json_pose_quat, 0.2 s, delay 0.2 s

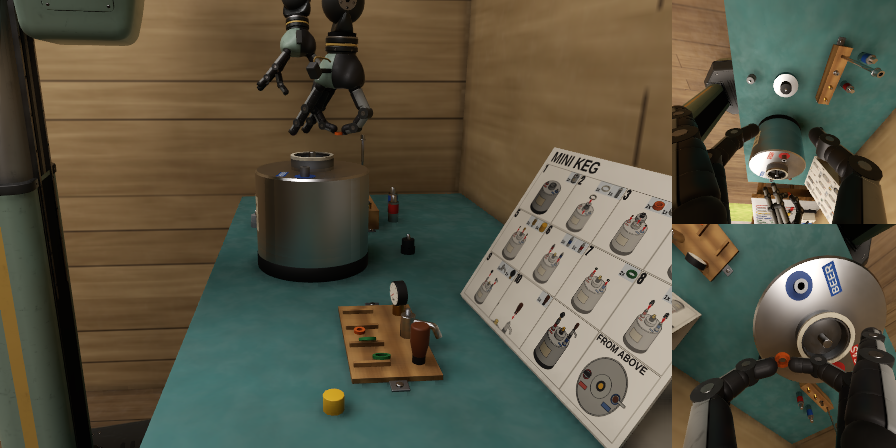R 470 -57 273, -2 2 -100, -69 72 3, 10, tips 0 -16 129, 23 89 140, 0 12 130, -23 89 140. L 483 341 346, -3 -23 -97, 99 -15 1, 57, tips 0 38 145, 23 -101 131, 0 -37 146, -23 -100 132. Base. Camera 178 -1038 388, 27 92 -28, 96 -28 0
{"right": {"position": [0.470, -0.057, 0.273], "rotation": [0.007, 0.373, -0.928, -0.014], "gripper": 0.010, "thumb": [0.000, -0.016, 0.129], "index": [0.023, 0.089, 0.140], "middle": [0.000, 0.012, 0.130], "ring": [-0.023, 0.089, 0.140]}, "left": {"position": [0.483, 0.341, 0.346], "rotation": [0.080, 0.753, 0.647, -0.085], "gripper": 0.057, "thumb": [0.000, 0.038, 0.145], "index": [0.023, -0.101, 0.131], "middle": [0.000, -0.037, 0.146], "ring": [-0.023, -0.100, 0.132]}, "base": [0.000, 0.000, 0.000]}

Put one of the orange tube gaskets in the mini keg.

{"right": {"position": [0.466, 0.036, 0.283], "rotation": [0.004, 0.346, -0.938, -0.019], "gripper": 0.000, "thumb": [0.000, -0.012, 0.127], "index": [0.023, 0.090, 0.139], "middle": [0.000, 0.007, 0.127], "ring": [-0.023, 0.090, 0.139]}, "left": {"position": [0.484, 0.341, 0.346], "gripper": 0.058, "thumb": [0.000, 0.039, 0.145], "index": [0.023, -0.103, 0.128], "ring": [-0.023, -0.104, 0.128]}}
